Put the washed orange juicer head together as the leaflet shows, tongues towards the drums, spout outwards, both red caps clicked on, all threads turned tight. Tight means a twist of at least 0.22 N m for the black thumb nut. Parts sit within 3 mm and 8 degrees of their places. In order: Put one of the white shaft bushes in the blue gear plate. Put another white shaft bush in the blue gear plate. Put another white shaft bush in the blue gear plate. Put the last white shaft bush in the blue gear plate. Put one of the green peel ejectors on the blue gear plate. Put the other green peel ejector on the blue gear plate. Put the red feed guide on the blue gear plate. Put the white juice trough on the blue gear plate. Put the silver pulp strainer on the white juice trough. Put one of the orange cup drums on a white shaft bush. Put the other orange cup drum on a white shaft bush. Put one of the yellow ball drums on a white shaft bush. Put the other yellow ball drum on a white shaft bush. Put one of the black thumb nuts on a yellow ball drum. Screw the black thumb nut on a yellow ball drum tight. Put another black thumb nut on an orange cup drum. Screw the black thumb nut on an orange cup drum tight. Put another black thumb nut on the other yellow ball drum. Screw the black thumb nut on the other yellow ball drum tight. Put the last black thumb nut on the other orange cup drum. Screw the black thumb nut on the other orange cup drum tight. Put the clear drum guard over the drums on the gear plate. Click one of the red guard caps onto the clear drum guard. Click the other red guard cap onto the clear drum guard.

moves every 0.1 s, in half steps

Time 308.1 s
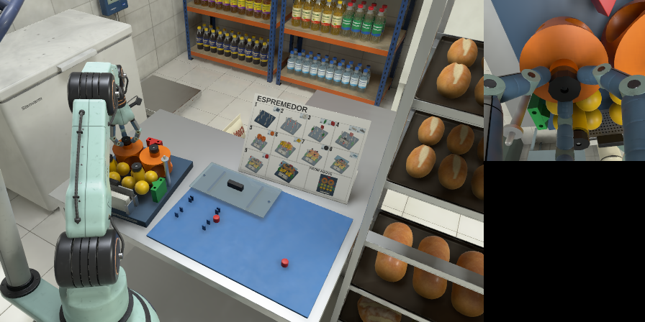C541 R394721530500600500544500410033t500476645i521512645m479513646e411625451

R500500500500492500500
R500500500500454500500m500499499
R500500500500412500500
R500500500500394500500m500499500
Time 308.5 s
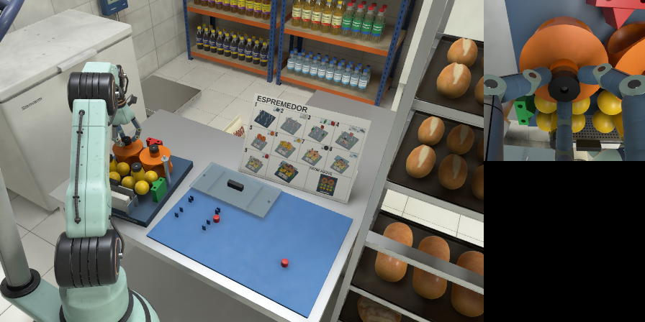C541 R395721530500600500572500431032t500476645i521512645m479512645e411625451

R500500500500392500500m500500501
R500500500500392500500
R502500500500392500500
R502500500500392500500
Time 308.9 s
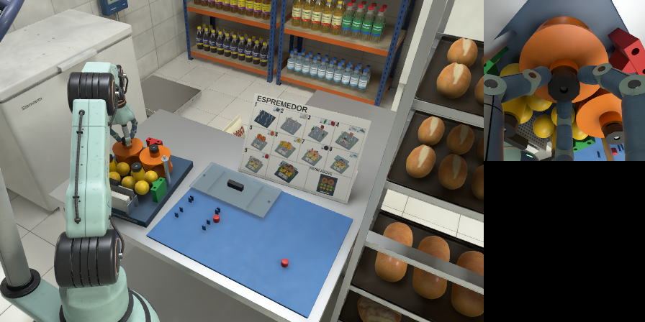C541 R395721530500600500600500505033t500476645i521512645m479512646e411625451

R500500500500390500500
R500500500500392500500
R500500500500390500500
R500500500500390500500
